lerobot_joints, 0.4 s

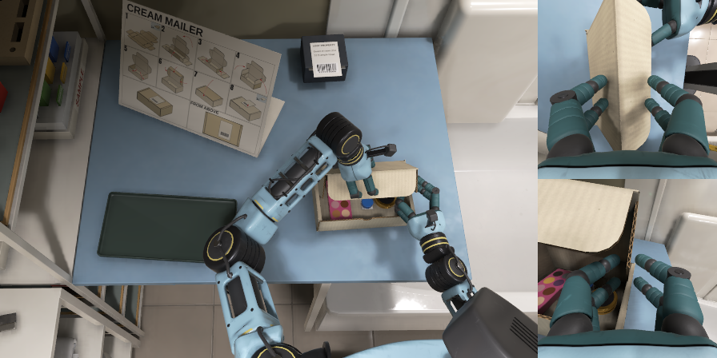R joints -12 10 -24 107 -57 -15 143, 532 -94 966, 97 22 -9, 23 -96 15, 18, tips 19 -17 131, 19 18 131, -19 17 131, -19 -18 131. L joints 60 21 -52 84 72 -93 52, 523 29 1037, 0 -37 -93, -100 -2 1, 52, tips 19 34 131, 19 -34 131, -19 -36 131, -19 34 131. Torso joints 784. Base. Camera 12 248 2159, 41 0 -91, -1 -100 0
{"right_j1.pos": -11.9, "right_j2.pos": 10.1, "right_j3.pos": -24.0, "right_j4.pos": 107.4, "right_j5.pos": -57.4, "right_j6.pos": -15.1, "right_j7.pos": 143.2, "right_grip.pos": 16, "right_thumb_x.pos": 18.7, "right_thumb_y.pos": -16.8, "right_thumb_z.pos": 130.8, "right_index_x.pos": 18.6, "right_index_y.pos": 17.7, "right_index_z.pos": 131.1, "right_middle_x.pos": -18.6, "right_middle_y.pos": 16.7, "right_middle_z.pos": 130.9, "right_ring_x.pos": -18.6, "right_ring_y.pos": -18.3, "right_ring_z.pos": 130.9, "left_j1.pos": 59.9, "left_j2.pos": 20.7, "left_j3.pos": -52.4, "left_j4.pos": 84.1, "left_j5.pos": 71.8, "left_j6.pos": -92.8, "left_j7.pos": 52.4, "left_grip.pos": 46, "left_thumb_x.pos": 18.6, "left_thumb_y.pos": 33.9, "left_thumb_z.pos": 131.2, "left_index_x.pos": 18.6, "left_index_y.pos": -34.1, "left_index_z.pos": 131.2, "left_middle_x.pos": -18.6, "left_middle_y.pos": -35.6, "left_middle_z.pos": 130.9, "left_ring_x.pos": -18.6, "left_ring_y.pos": 34.0, "left_ring_z.pos": 131.2, "t1.pos": 783.5, "forward.pos": 0.0, "left.pos": 0.0, "turn_left.pos": 0.0}

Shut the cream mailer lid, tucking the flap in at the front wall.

{"right_j1.pos": -21.6, "right_j2.pos": 9.2, "right_j3.pos": -22.7, "right_j4.pos": 115.0, "right_j5.pos": -62.3, "right_j6.pos": -13.5, "right_j7.pos": 143.7, "right_grip.pos": 17, "right_thumb_x.pos": 18.7, "right_thumb_y.pos": -17.9, "right_thumb_z.pos": 130.7, "right_index_x.pos": 18.6, "right_index_y.pos": 17.9, "right_index_z.pos": 131.4, "right_middle_x.pos": -18.6, "right_middle_y.pos": 18.2, "right_middle_z.pos": 131.0, "right_ring_x.pos": -18.6, "right_ring_y.pos": -18.2, "right_ring_z.pos": 131.2, "left_j1.pos": 58.6, "left_j2.pos": 21.7, "left_j3.pos": -52.8, "left_j4.pos": 86.6, "left_j5.pos": 70.4, "left_j6.pos": -91.4, "left_j7.pos": 53.8, "left_grip.pos": 46, "left_thumb_x.pos": 18.6, "left_thumb_y.pos": 33.4, "left_thumb_z.pos": 131.5, "left_index_x.pos": 18.6, "left_index_y.pos": -34.7, "left_index_z.pos": 130.8, "left_middle_x.pos": -18.6, "left_middle_y.pos": -33.8, "left_middle_z.pos": 131.0, "left_ring_x.pos": -18.6, "left_ring_y.pos": 34.7, "left_ring_z.pos": 131.8, "t1.pos": 783.2, "forward.pos": 0.0, "left.pos": 0.0, "turn_left.pos": 0.0}
